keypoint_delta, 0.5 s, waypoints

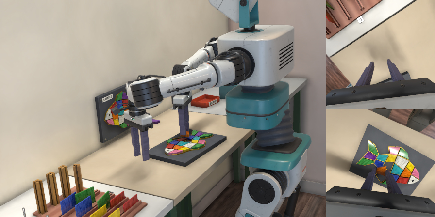R 41 687 1842, 0 100 0, -32 0 -95, 36. L -133 677 1584, 0 100 0, -58 0 81, 49. Base. Camera 751, -2 30 95, 100 8 0

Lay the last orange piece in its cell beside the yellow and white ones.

R506507470507501490496500507 L487499486499500499499499499 B500500500
